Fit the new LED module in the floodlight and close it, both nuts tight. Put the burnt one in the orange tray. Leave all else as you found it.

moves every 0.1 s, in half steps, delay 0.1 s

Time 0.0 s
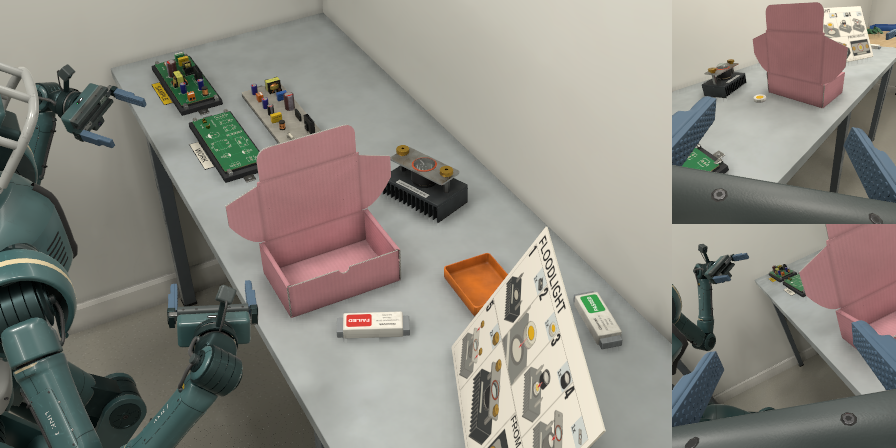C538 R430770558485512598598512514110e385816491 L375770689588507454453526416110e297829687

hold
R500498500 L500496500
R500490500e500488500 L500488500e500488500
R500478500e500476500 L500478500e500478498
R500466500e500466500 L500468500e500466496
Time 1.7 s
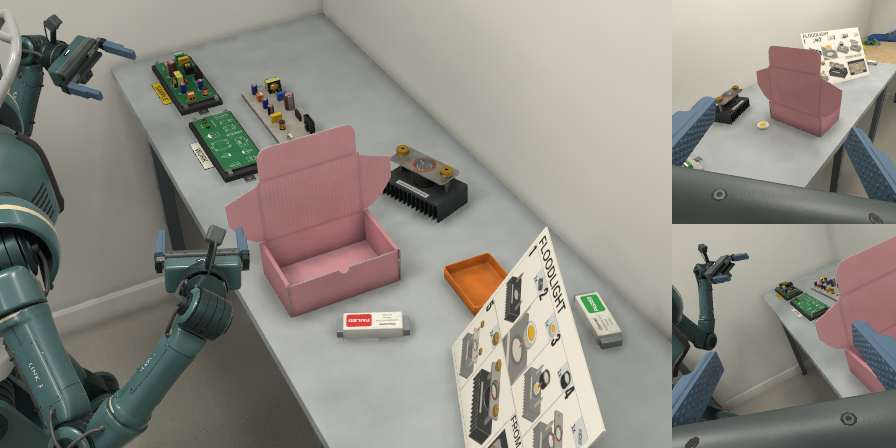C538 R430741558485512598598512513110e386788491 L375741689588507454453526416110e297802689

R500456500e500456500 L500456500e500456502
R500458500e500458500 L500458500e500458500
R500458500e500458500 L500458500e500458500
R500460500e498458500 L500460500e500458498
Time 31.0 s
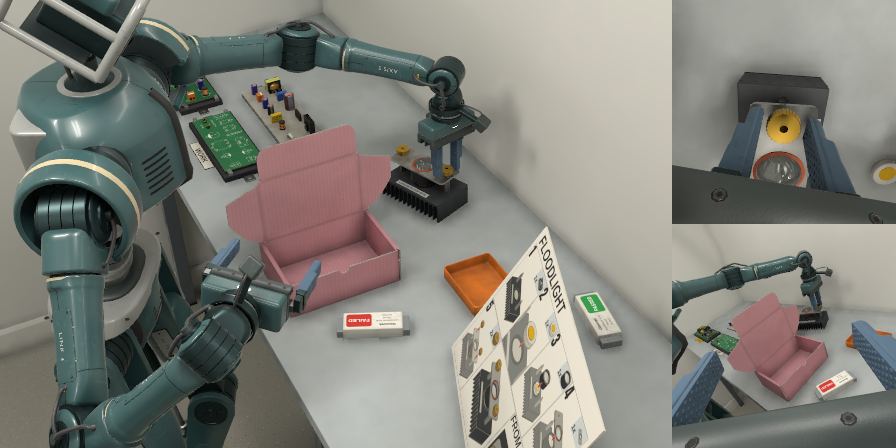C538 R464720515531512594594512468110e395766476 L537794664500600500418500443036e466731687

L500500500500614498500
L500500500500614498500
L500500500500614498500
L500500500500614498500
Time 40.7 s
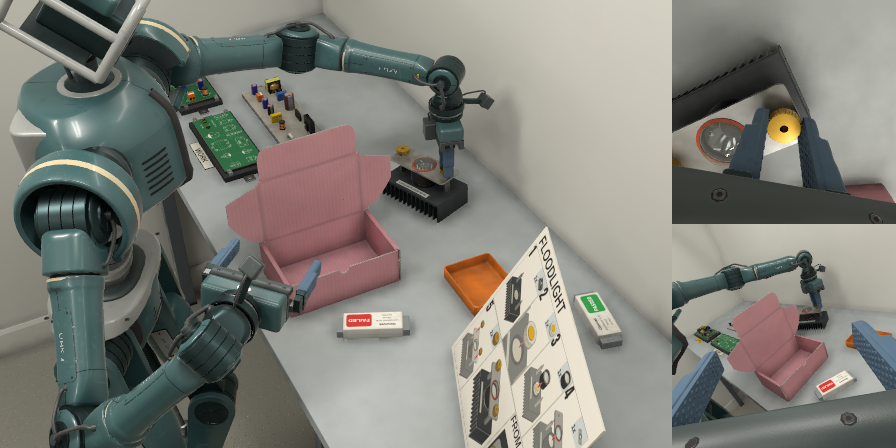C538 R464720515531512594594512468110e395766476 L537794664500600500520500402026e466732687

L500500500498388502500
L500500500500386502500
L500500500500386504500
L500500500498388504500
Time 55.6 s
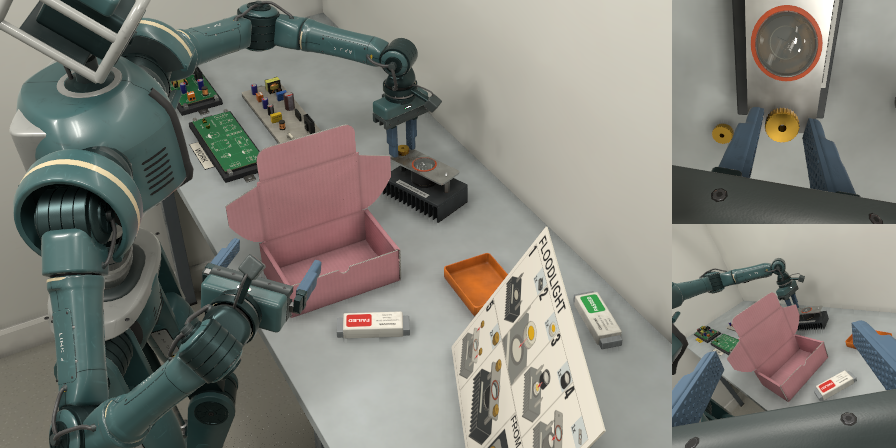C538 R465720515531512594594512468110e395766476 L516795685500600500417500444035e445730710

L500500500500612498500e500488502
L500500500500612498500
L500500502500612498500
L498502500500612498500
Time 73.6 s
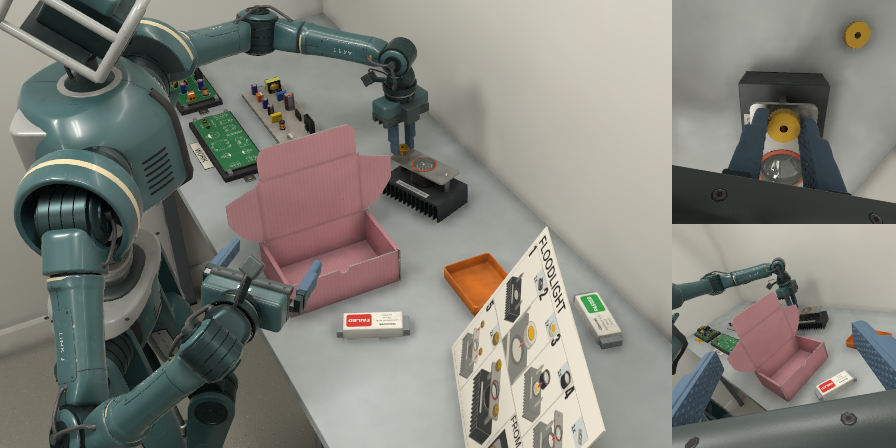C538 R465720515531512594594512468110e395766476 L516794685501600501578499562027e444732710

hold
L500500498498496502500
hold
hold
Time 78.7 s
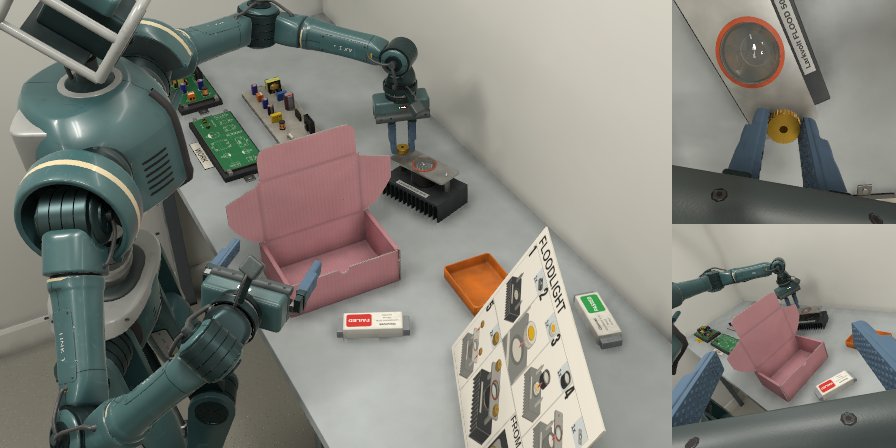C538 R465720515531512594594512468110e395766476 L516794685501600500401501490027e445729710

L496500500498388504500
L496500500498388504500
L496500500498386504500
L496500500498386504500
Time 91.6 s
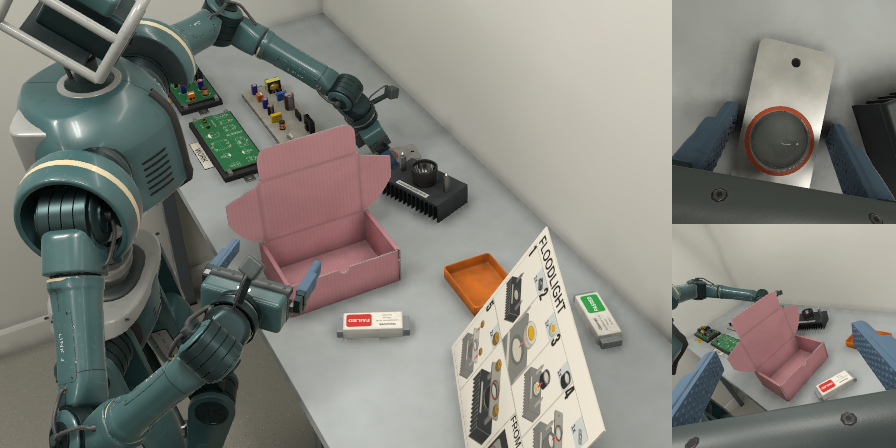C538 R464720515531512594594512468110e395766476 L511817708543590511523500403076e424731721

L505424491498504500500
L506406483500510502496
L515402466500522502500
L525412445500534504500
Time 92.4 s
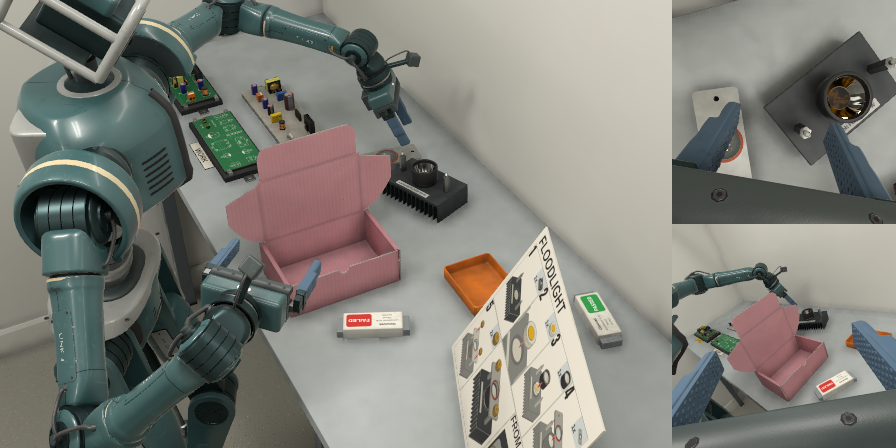C538 R464720515531512594594512468110e395766476 L519789692540591495488500401072e427726721

L534524420500548496500
L523534449498532496500
L510528477498516498500
hold
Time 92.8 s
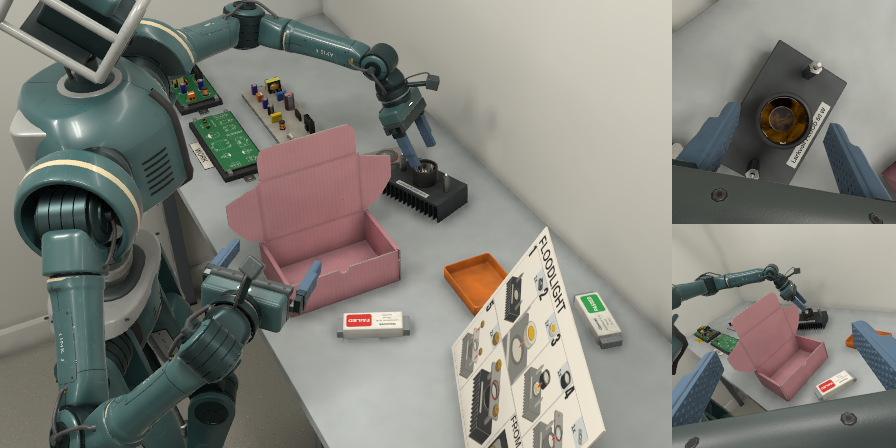C538 R465720515531512594594512468110e395766476 L527792675537591481454500411072e437731715

L500500500
hold
hold
L502522500
L502542500
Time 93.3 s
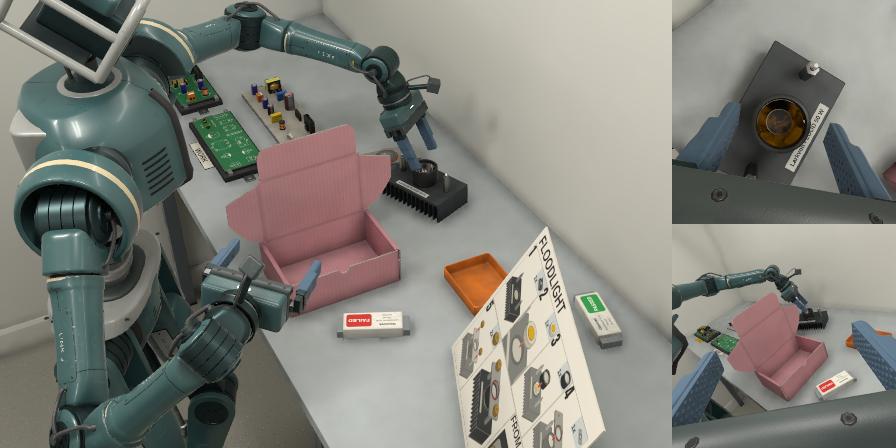C538 R464720515531512594594512468110e395766476 L527794674537591479452500412072e438732714

L502548498
L502538500
L500522500
L500508500
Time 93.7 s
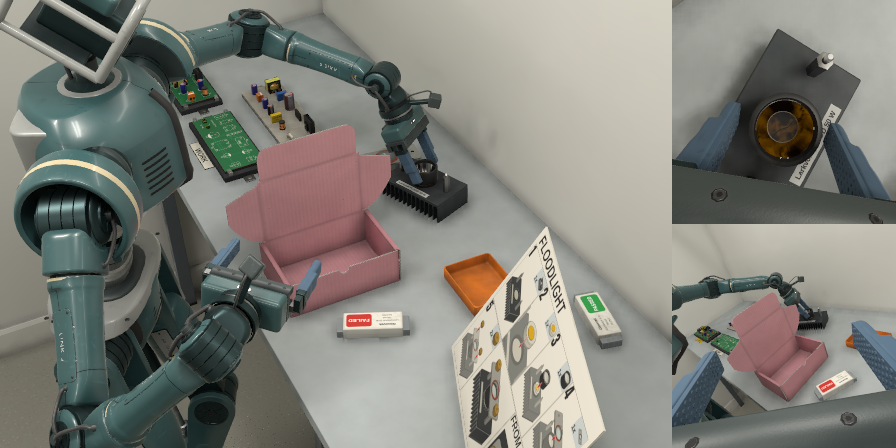C538 R465720515531512594594512468110e395766476 L527802674537591479452499412072e439735713

hold
L500500500500500500496
hold
L500498500500500500496
L500500500500500500496
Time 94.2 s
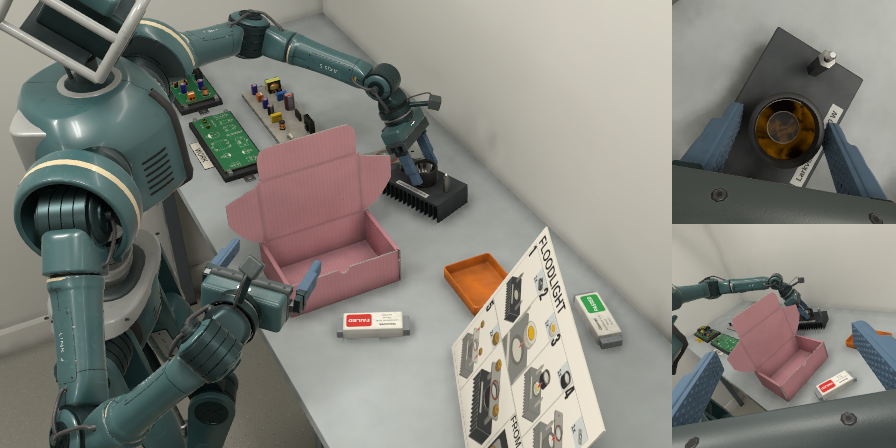C538 R464720515531512594594512468110e395766476 L527803674537591479452500412068e439735713

L500500500
L500500500500500500496
hold
L500500500500500500496
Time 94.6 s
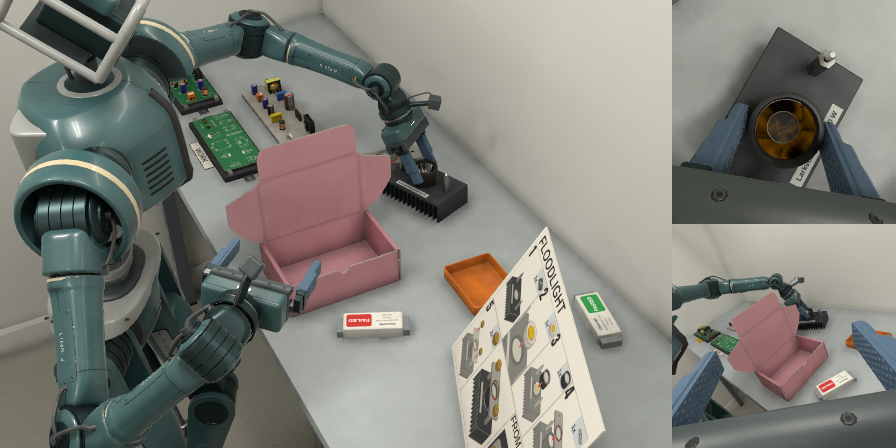C538 R464720515531512594594512468110e395766476 L527803674537591479452500412061e439735713

hold
L500500500500500500496
hold
L500500500500500500496
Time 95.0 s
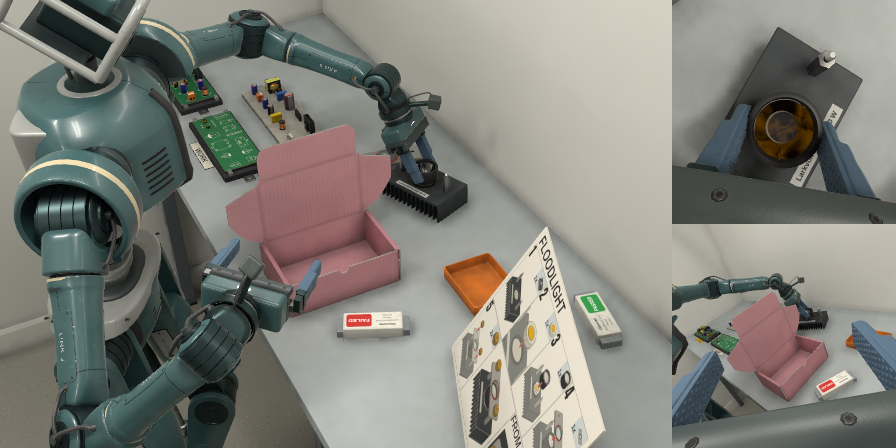C538 R464720515531512594594512468110e395766476 L527803674537591479452500412056e439735713

hold
L500498500
L500496500
L500494500
L500494500
hold
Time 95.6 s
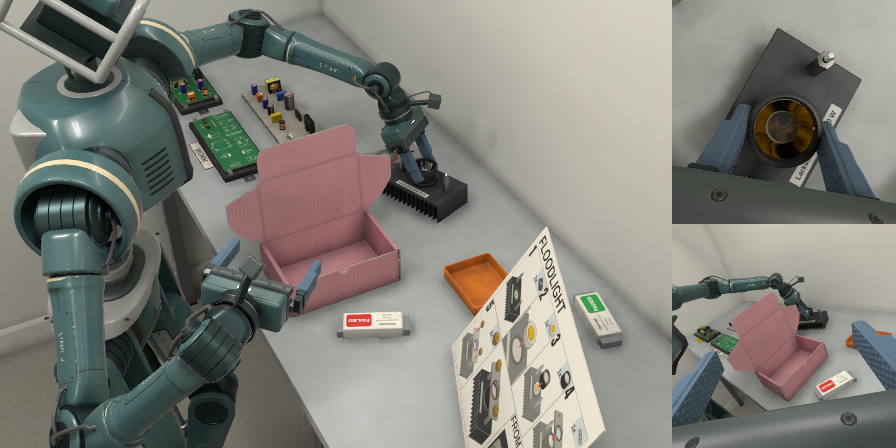C538 R464720515531512594594512468110e395766476 L527802674537591479452500412055e439735713

hold
hold
L500480500
L496458500500498500500
L480438506502484504500
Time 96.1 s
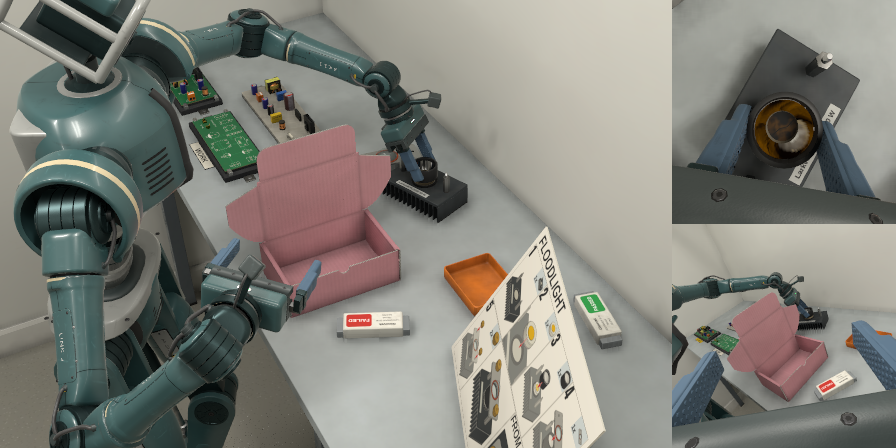C538 R465720515531512594594512468110e395766476 L527801674537591479452499412055e438735713

L459434510503468508500
L431452517501446508500
L408482525501428510500
L400512528503420506500
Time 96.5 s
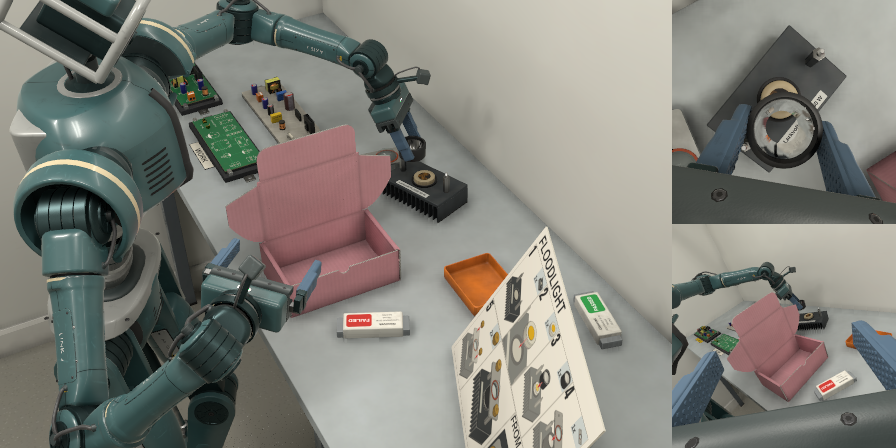C538 R465720515531512594594512468110e395766476 L522789675538592487468500405055e432728718

L402532528502418502500
L412554523502426498500
L426570519502438496500
L449582513502456496500
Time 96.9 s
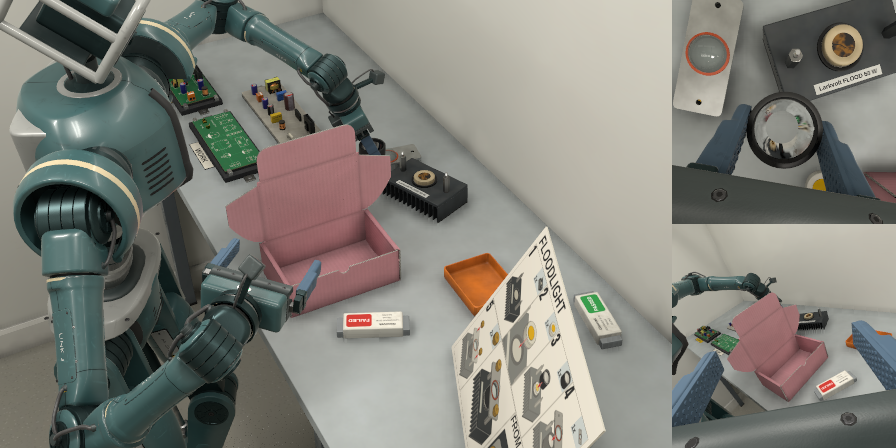C538 R464720515531512594594512468110e395766476 L501792681538592510524500403055e422725722

L469586509502472496500
L484574506500486498500
L494554503
L500538500
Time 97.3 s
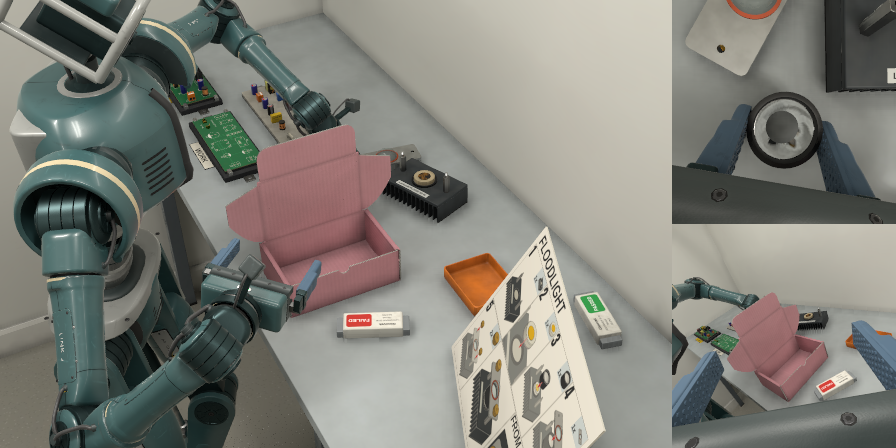C538 R465720515531512594594512468110e395766476 L491811684536591521551500414055e422730721

L500528500
L500514498
L498506500
hold
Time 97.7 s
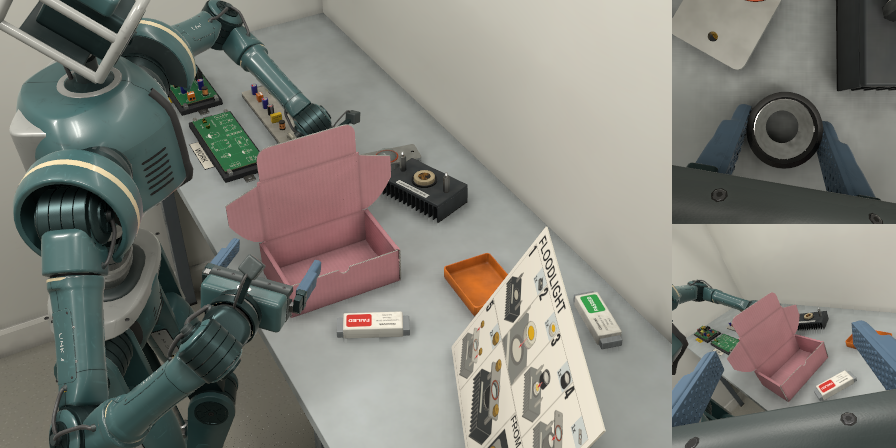C538 R464720515531512594594512468110e395766476 L491816684537591521551499414055e423733720

hold
L498506500500500502517
hold
hold
hold
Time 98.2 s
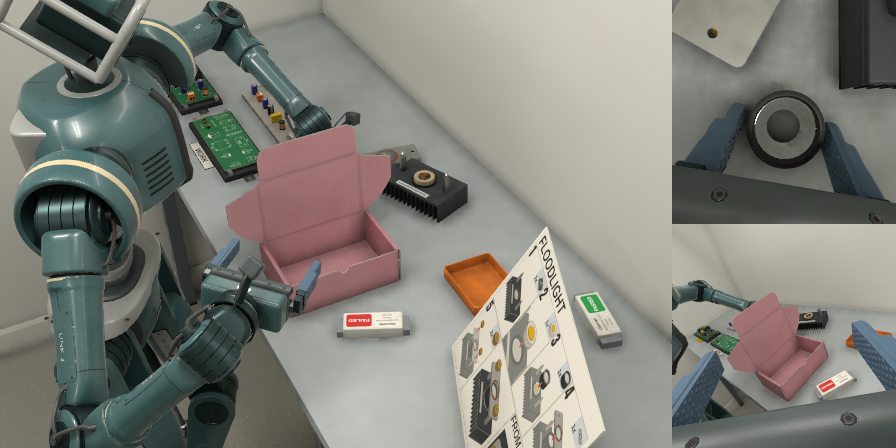C538 R464720515531512594594512468110e395766476 L491817683536591521551500414065e424733720

L500486500
L500466500
L508440499500504500500
L518418494500512502500
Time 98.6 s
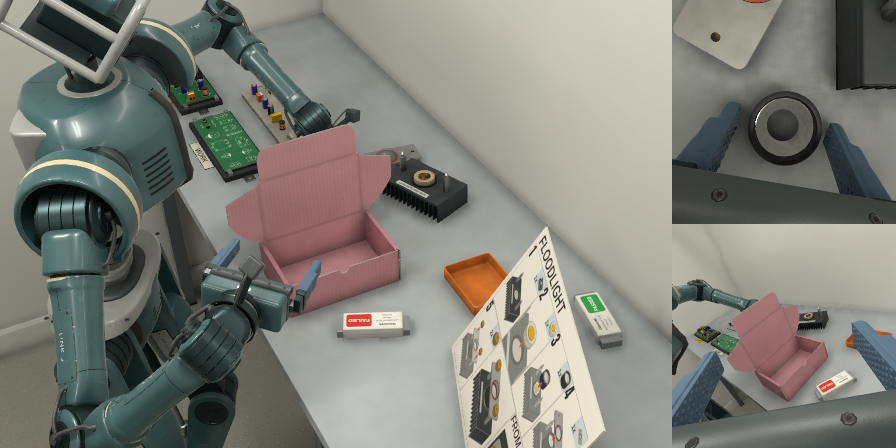C538 R465720515531512594594512468110e395766476 L491814684536591521551500414072e423732721

L535410489498528504496
L557416484499548508500e512474501
L580432480499566508496
L598452472497580506500
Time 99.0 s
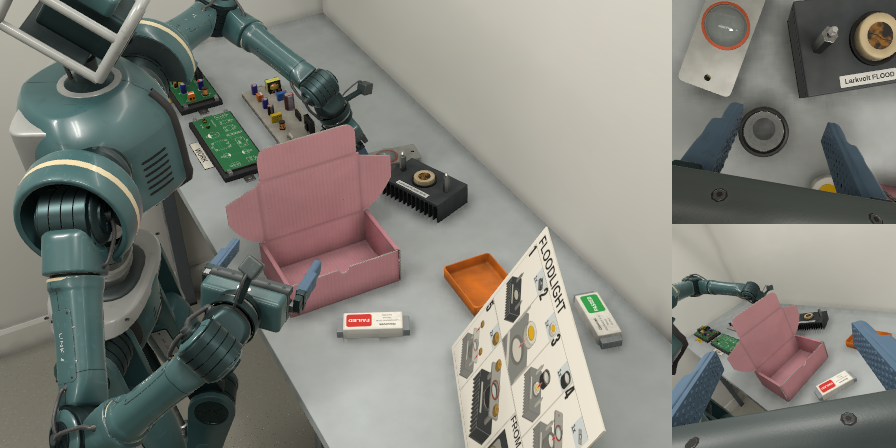C538 R464720515531512594594512468110e395766476 L498796682536592514533501406068e423726722

L606476470496586502496
L608498471495588494500
L588520477497574492500
L555540487499546492500
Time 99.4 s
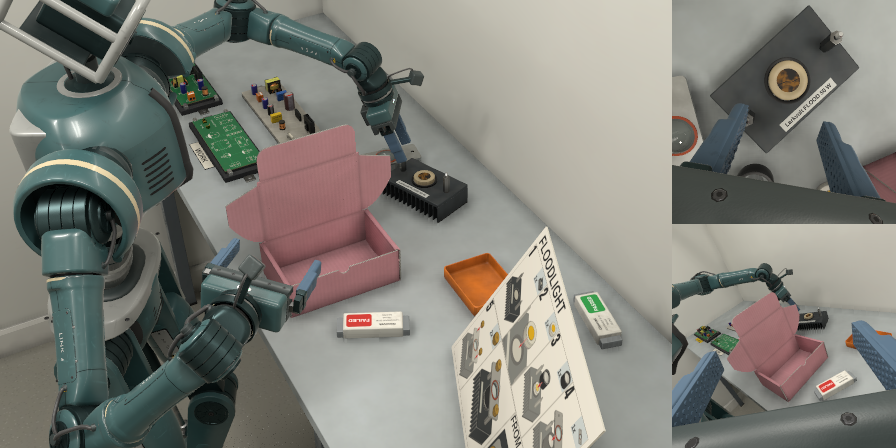C538 R464720515531512594594512468110e395766476 L520790676535593490473499404060e434729717

L525542493499524494500
L508526497
hold
hold
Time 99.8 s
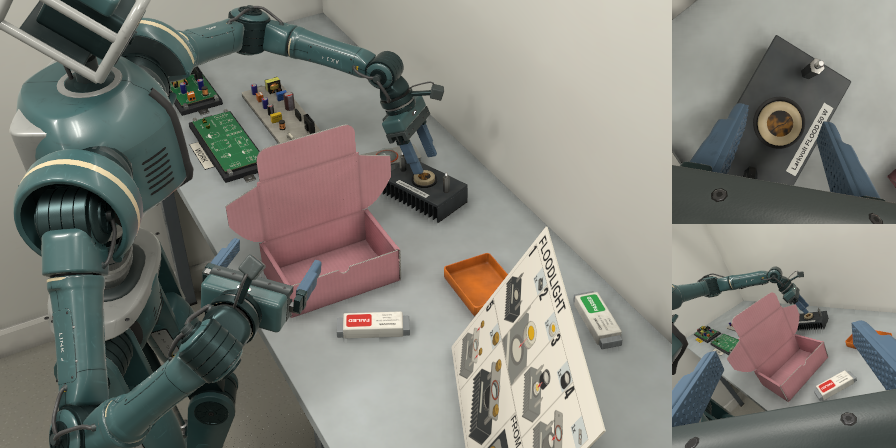C538 R464720515531512594594512468110e395766476 L528797674534592481452499412060e440733713

hold
hold
L500518502
L500534502
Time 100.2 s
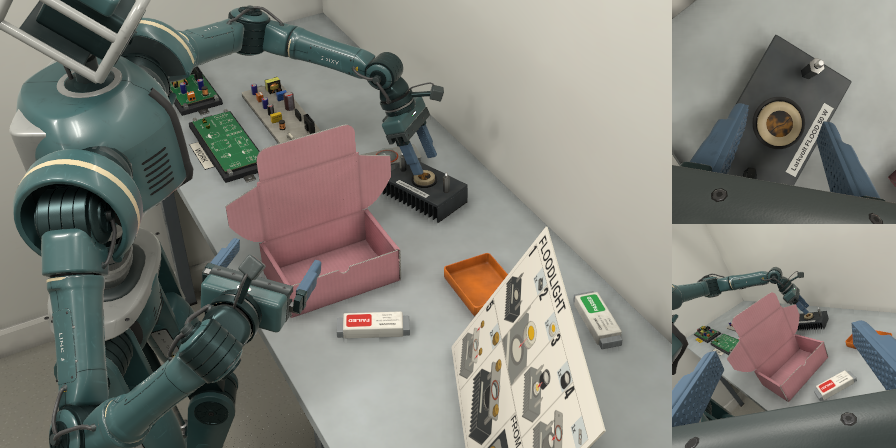C538 R464720515531512594594512468110e395766476 L527797674535592481452500412060e439734713

L500538500
L500530500
L500518502
L500506500
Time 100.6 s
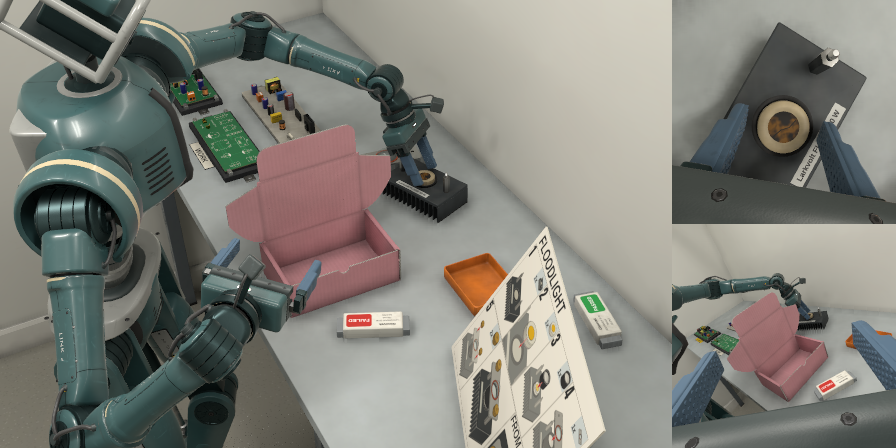C538 R464720515531512594594512468110e395766476 L527805674534592481452500412060e440736712

hold
L500500500500500500496
L500500500
L500500500500500500496
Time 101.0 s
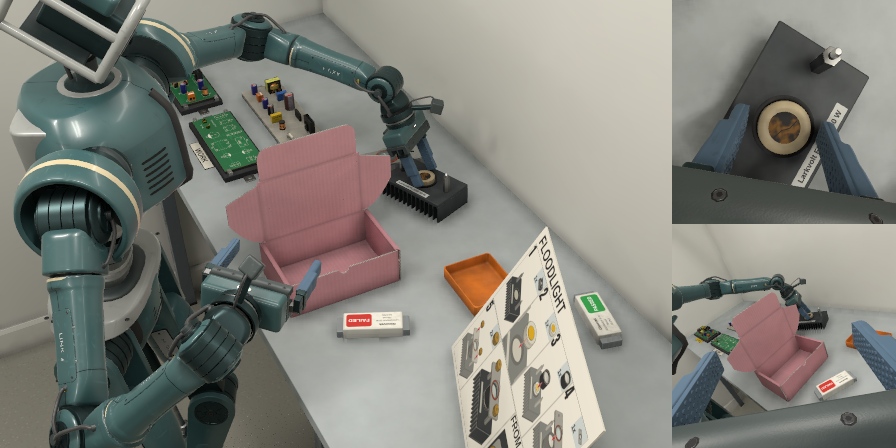C538 R464720515531512594594512468110e395766476 L527805674534592481452500412056e440736711

L500500500500500500496
L500500500500500500496
L500500500500500500496
L500500500500500500496
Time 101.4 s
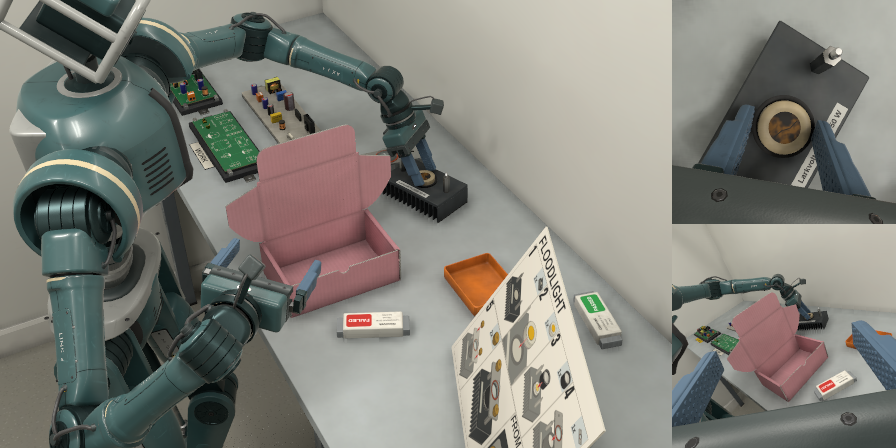C538 R464720515531512594594512468110e395766476 L527805674534592481452500412048e440736711

L500500500500500500496
L500500500500500500496
L500500500500500500496
hold
L500500500500500500496
hold
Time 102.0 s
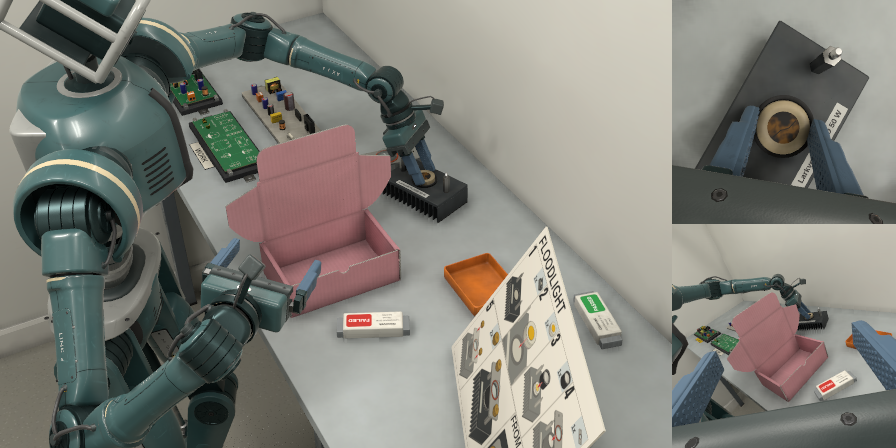C538 R464720515531512594594512468110e395766476 L527805674534592481452500412043e440736711

L500498500
L500496500
L500494500
L500494500
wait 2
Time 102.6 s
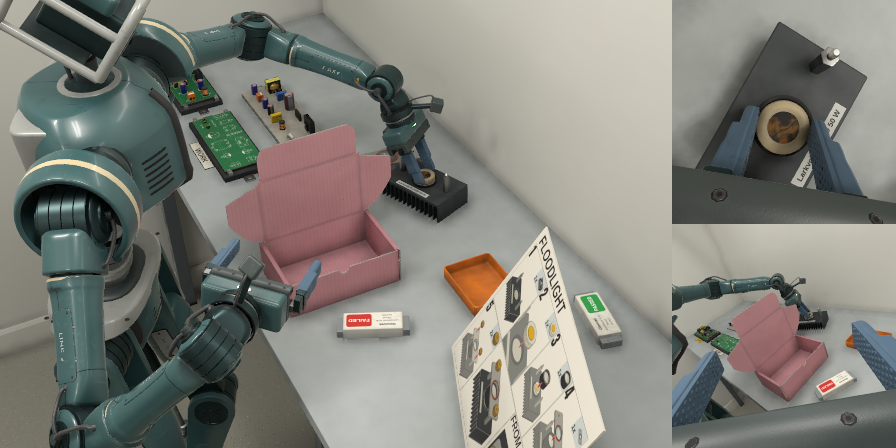C538 R464720515531512594594512468110e395766476 L527804674534592481452500412043e440736712

hold
L500480500500498500500
L502460504500492502500
L508446519503468506500
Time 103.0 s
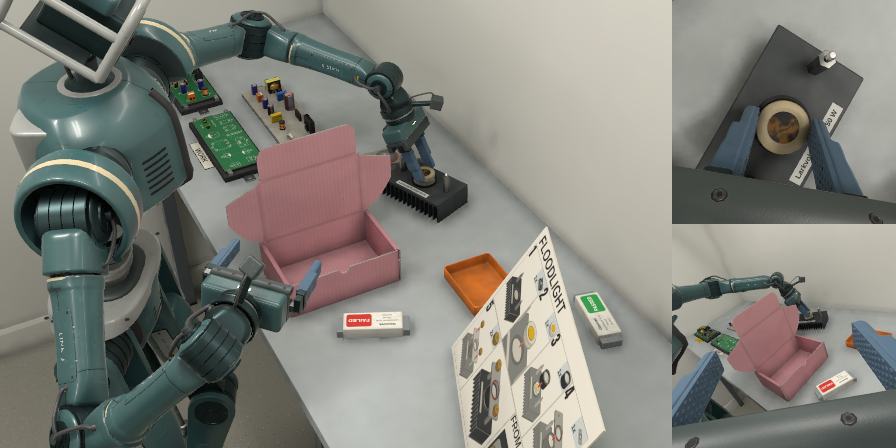C538 R465720515531512594594512468110e395766476 L527801674535592481453500412043e440736712

L513444535501442510500
L518446544501424510500
L521454546503416506500e523482490
L521462546504416502500
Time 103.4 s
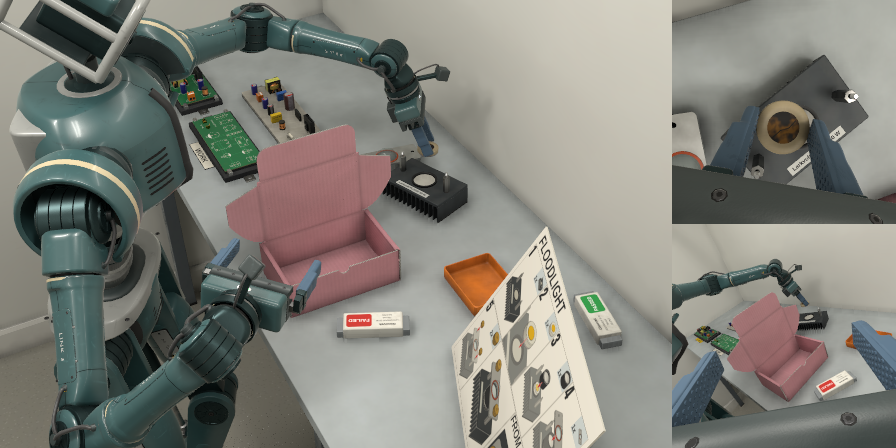C538 R464720515531512594594512468110e395766476 L530791680534594495488499401043e441732712

L521468546504420498500
L516484539501432494500
L511500529501450492500
L506506516502472496500
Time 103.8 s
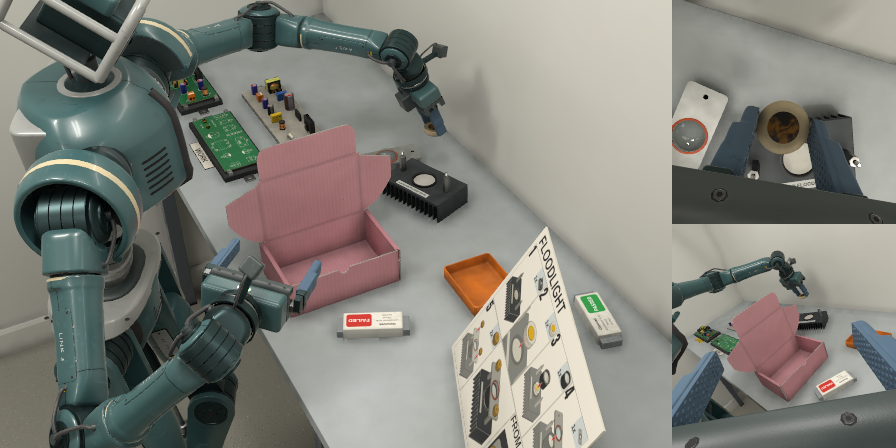C538 R465720515531512594594512468110e395766476 L534784690533593518548500412043e446730709

hold
hold
hold
Le500492502
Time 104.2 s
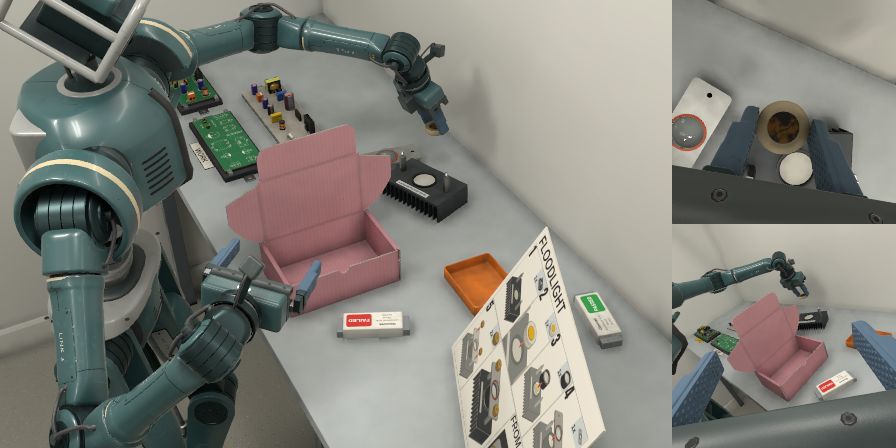C538 R464720515531512594594512468110e395766476 L535785692533592521555500416043e447731708

Le504474504
L500500498e506466503
Le502468504
Le506464501
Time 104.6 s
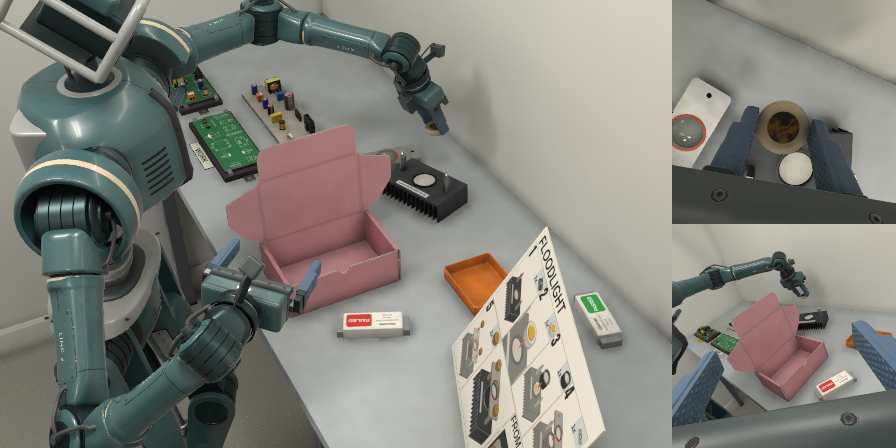C538 R464720515531512594594512468110e395766476 L535785691533592521554500416043e447726709

Le508464499
L500500498e504468500
L500502498e506470497
Le508464497
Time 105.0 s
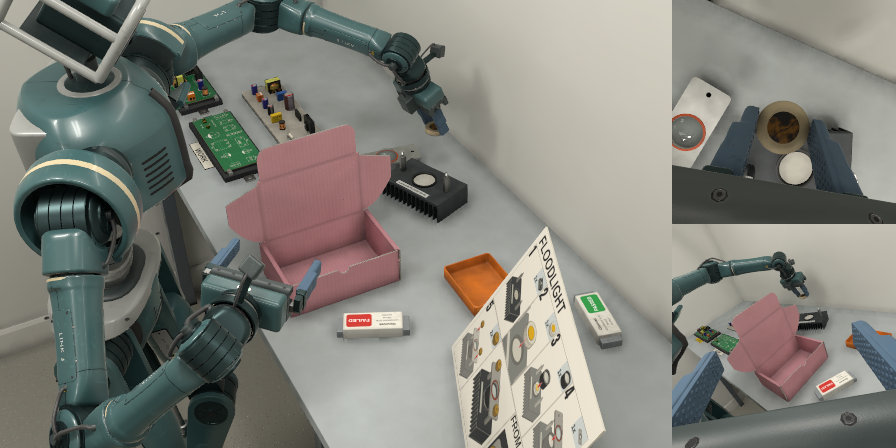C538 R464720515531512594594512468110e395766476 L535785692533592521554500416043e449719709

Re502502500 Le509462493
L500500498e509464491
L500500498498500500500e509466491
Le511466489
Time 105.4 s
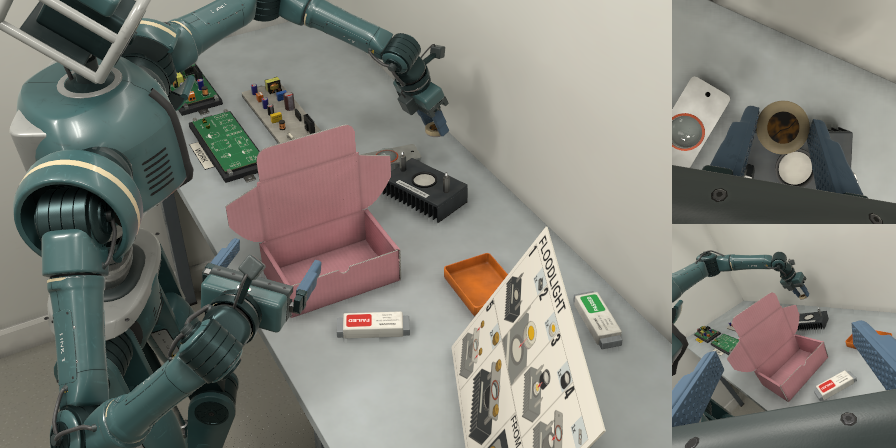C538 R464720515531512594594512468110e395766476 L535785691533592521554500416043e450712708

L500500498e511464487
Le511464485
hold
hold
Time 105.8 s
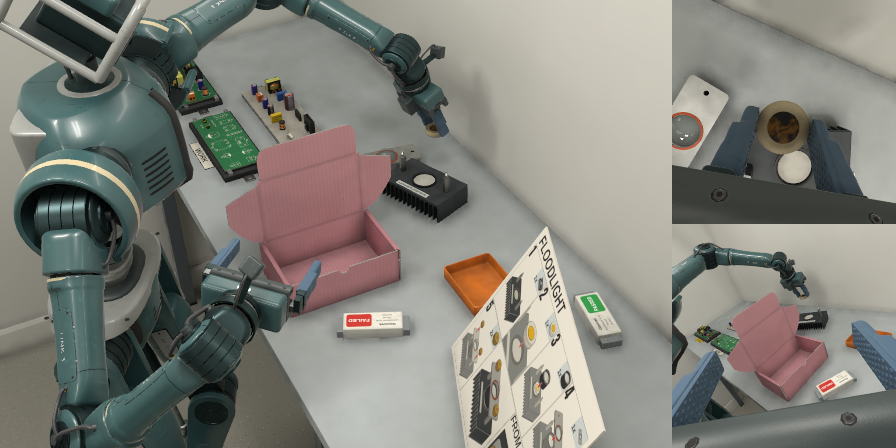C538 R464720515531512594594512468110e395766476 L535785691533592521554500416043e452704705

hold
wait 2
B500499500
B500495498
B501490496
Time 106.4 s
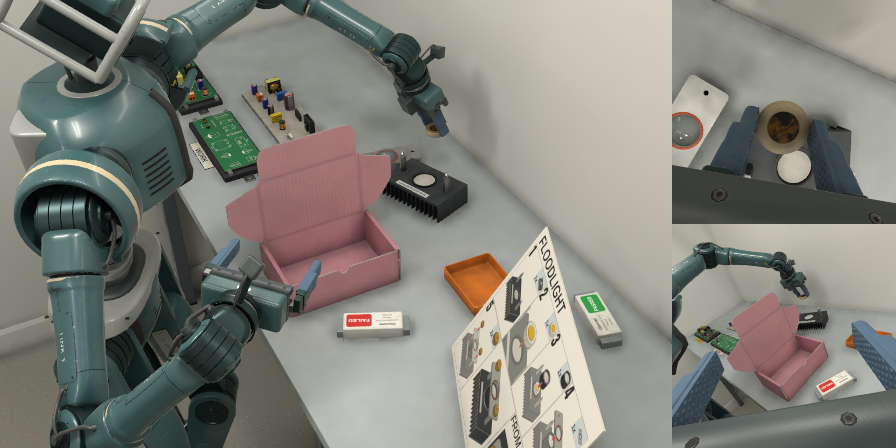C538 R464720515531513594594512468110e395766476 L535785691533592521554500416043e452704705

B502485493
B503480491
L500500500 B504476489
B504472488
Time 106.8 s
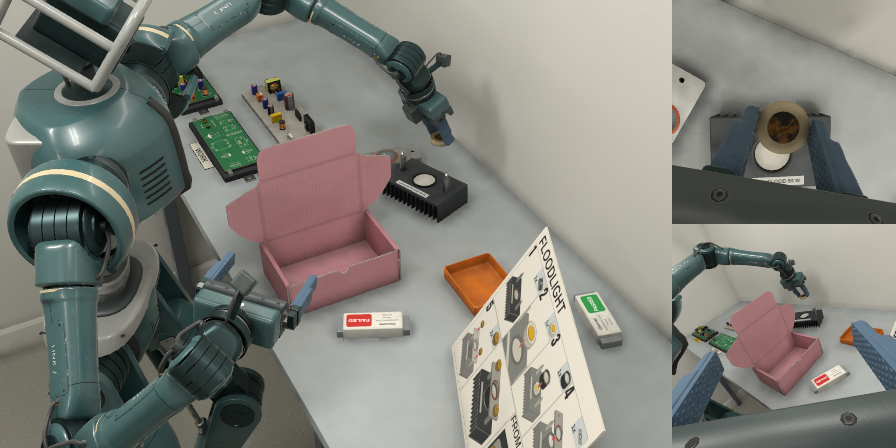C538 R463720507533513594593512466110e393766470 L537785681533592520552499415043e455704698

B504469486
B505467485
B505465484
B505463484
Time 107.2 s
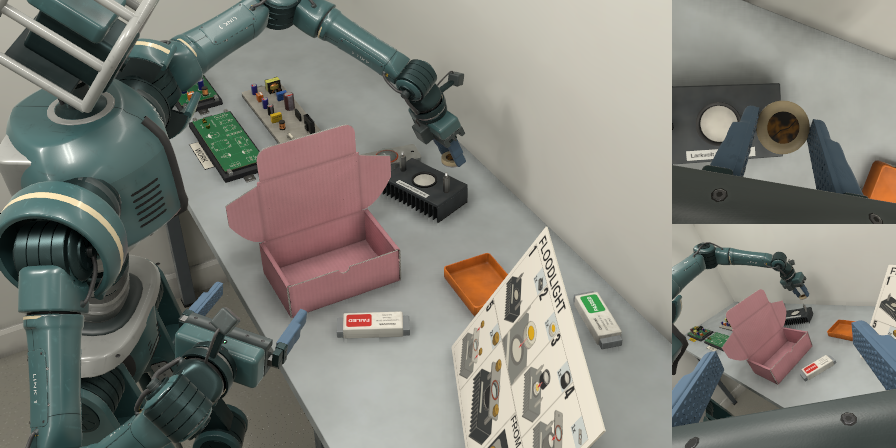C538 R460720489537512592592512462110e389766457 L542785661534592519548500413043e460704682

B505462483
B505462483
B505463483
B505464484
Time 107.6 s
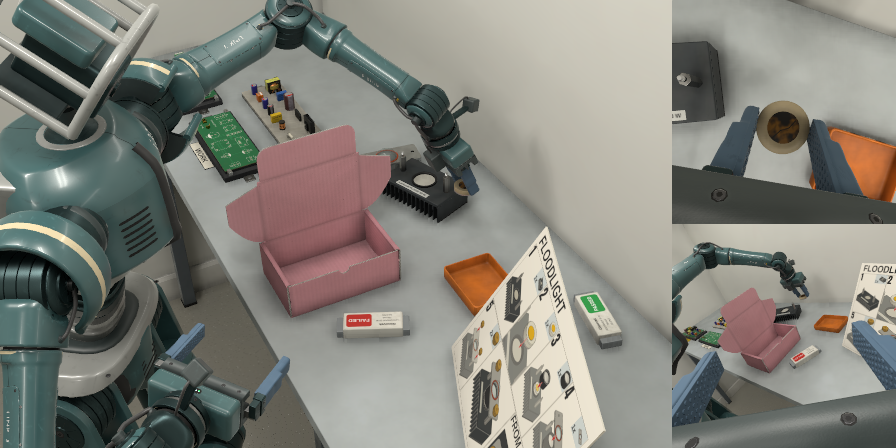C538 R456720472541512590590512458110e382766440 L545785639535592517545500410043e465704661

B505466485
B504469486
B504472487
B504475489
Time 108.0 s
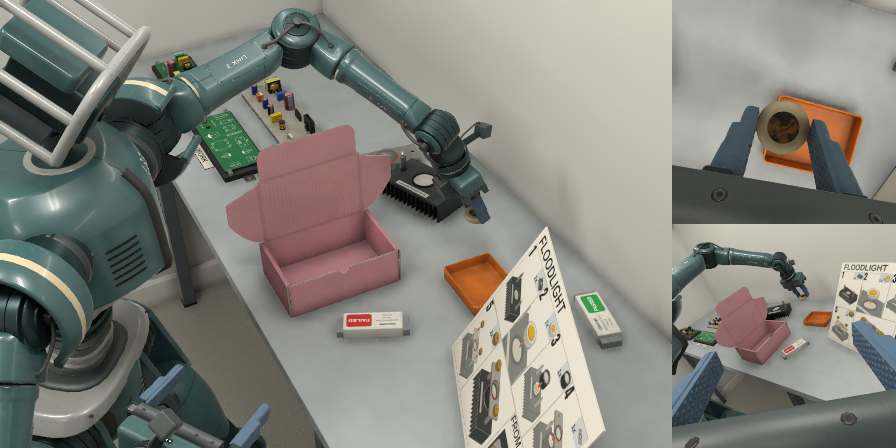C538 R451720454545512588588512454110e376766426 L548785617536592516540500409043e468704643

B503480491
B502484493
B502489495
B501494497
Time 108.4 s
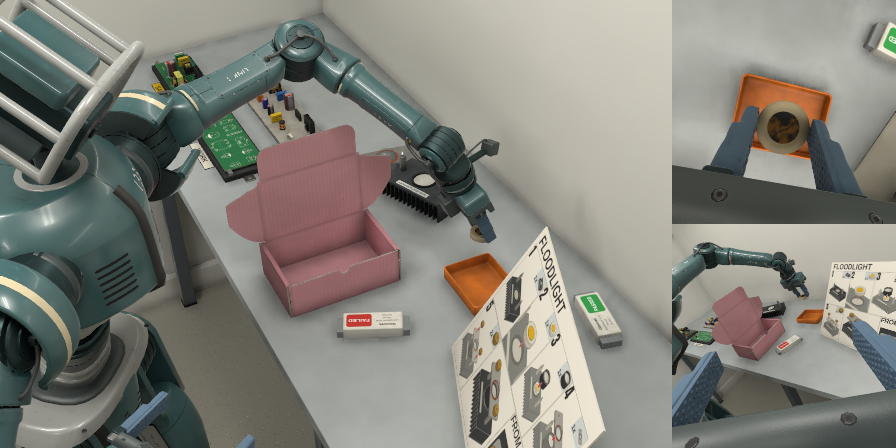C538 R447720442548512587586512451110e372766417 L549785602536592514538500407043e470704631

hold
hold
hold
hold
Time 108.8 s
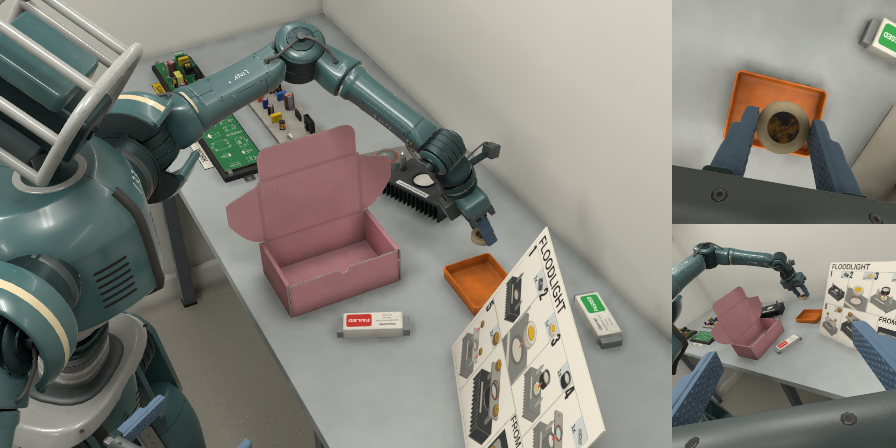C538 R447720441548512587586512451110e371766415 L549785601536592514537500407043e470704629

hold
L500524500e502516500
L500550502e508536497
L502580504e511554493
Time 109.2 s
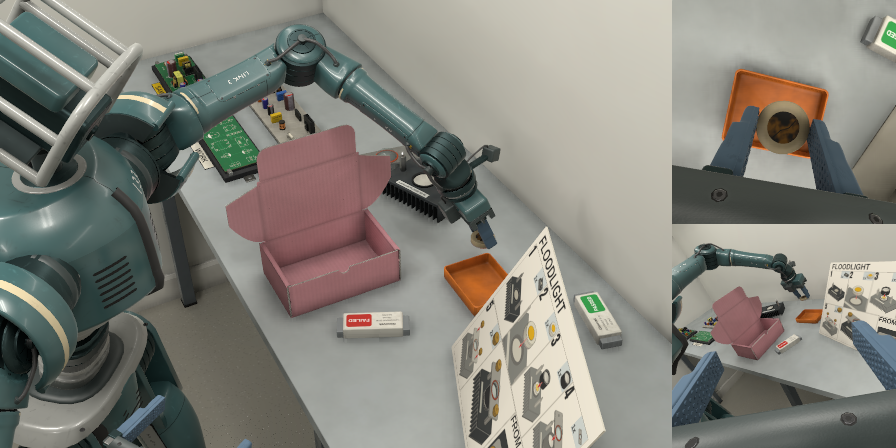C538 R447720441548512587586512451110e371766416 L549788601536592514537500407043e471705629

L504598504e517558484
L502602502502500500500e518556474
L502588500e514546475
L500564500e514534477
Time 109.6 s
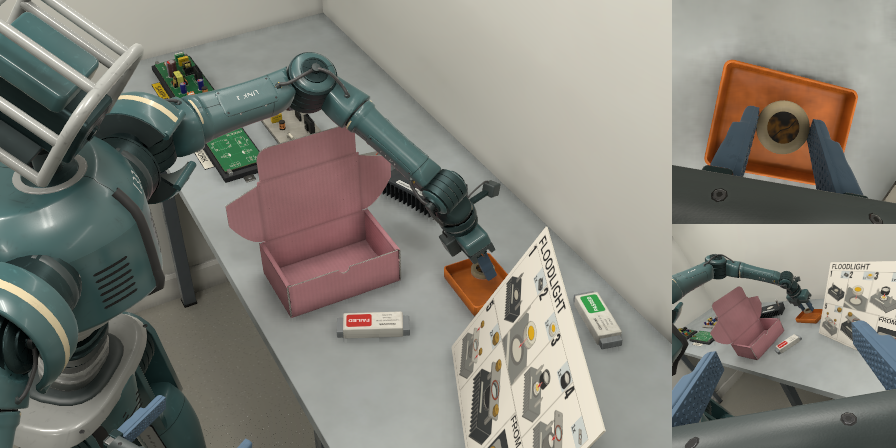C538 R447720441548513587586512451110e371766415 L550808601536592515537500407043e474716626

L500542502
L498522500
hold
hold
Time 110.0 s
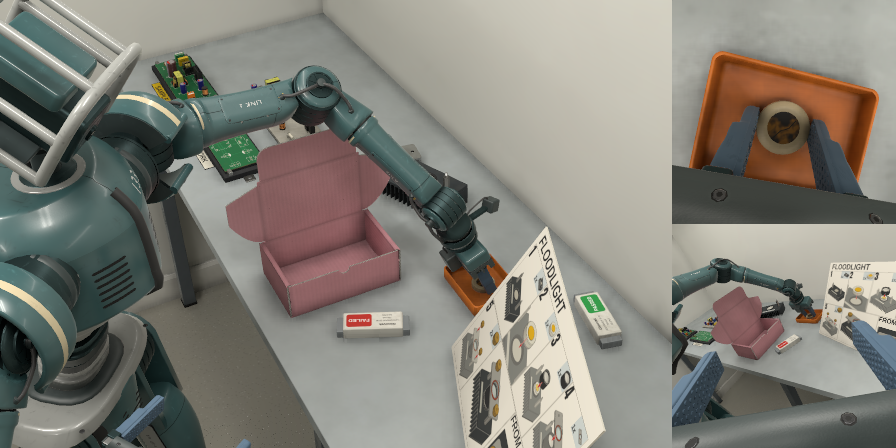C538 R447720441548512587586512451110e371766416 L550815601537592515537500407043e476721622

L496512500498498502512
hold
hold
hold
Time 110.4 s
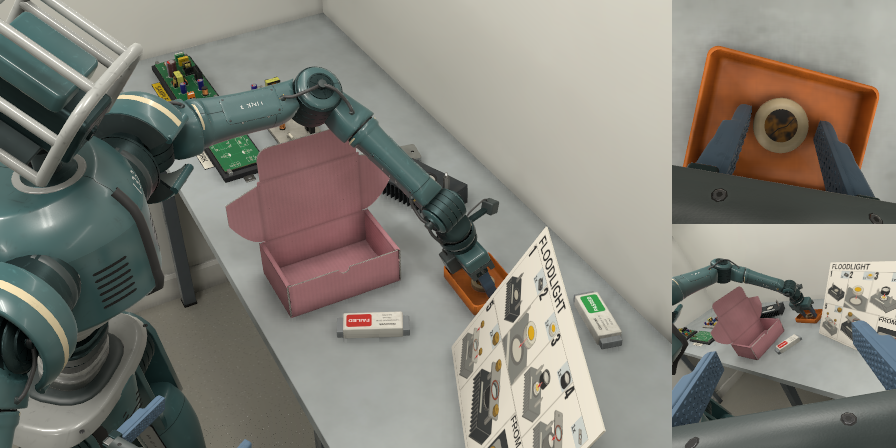C538 R447720441548512587586512451110e371766416 L550816601537592515538500407055e476722622

L498500502
L498482502
L500456500
L502422498500504500500
L500402498500508500508
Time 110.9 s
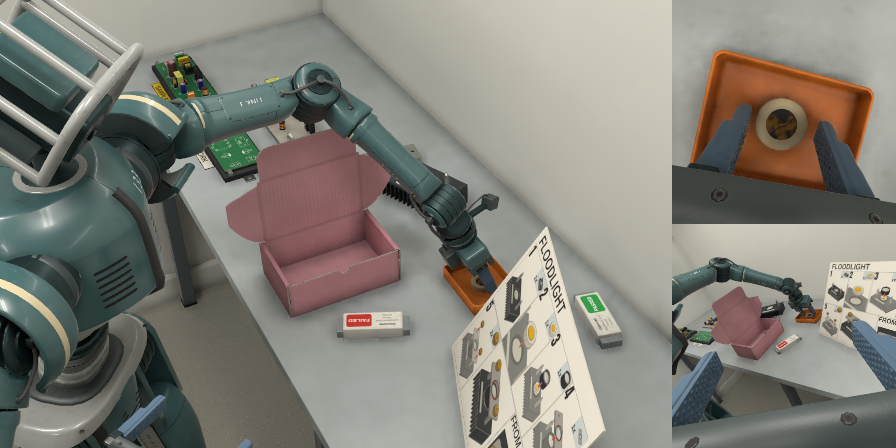C538 R447720441548512587586512451110e371766416 L550812601536592515538500407055e475719624

L500392498498516500500
L502392496498528500500
L502410496500540498500e471464533
L502436496502546496500
